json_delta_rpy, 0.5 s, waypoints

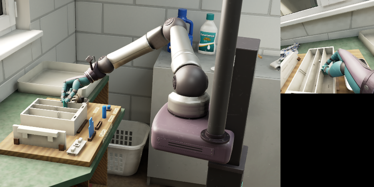R 618 -142 112, 4 73 -68, 100 -7 -2, 0, tips 15 39 124, 17 55 126, 7 45 63, -10 43 56, -22 42 51. Base. Camera -169 1258 819, 28 -88 -39, -95 -32 4

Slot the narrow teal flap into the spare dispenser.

{"arm": {"position": {"x": -67.5, "y": 41.1, "z": 31.6}, "rotation": {"roll": 0.2, "pitch": -0.5, "yaw": 2.8}, "grip": 0.18, "thumb": {"thumb_x": 0.7, "thumb_y": -12.5, "thumb_z": 0.0}, "index": {"index_x": -1.6, "index_y": 17.4, "index_z": -2.4}, "middle": {"middle_x": 0.0, "middle_y": -1.5, "middle_z": 7.5}, "ring": {"ring_x": 0.1, "ring_y": -2.5, "ring_z": 7.8}, "little": {"little_x": 1.0, "little_y": -2.5, "little_z": 6.7}}}
